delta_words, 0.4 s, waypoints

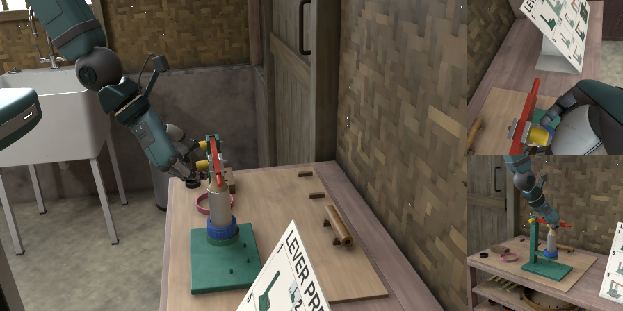R -82 344 716, 64 63 44, 7 52 -85, 20, tips 15 23 124, 16 71 125, 6 44 71. Base. Camera 584, -3 42 91, 100 7 0

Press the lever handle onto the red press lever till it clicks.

R left 4 up 2 near 1 tipaway 0t500499500i499500500m500500503 B500500500
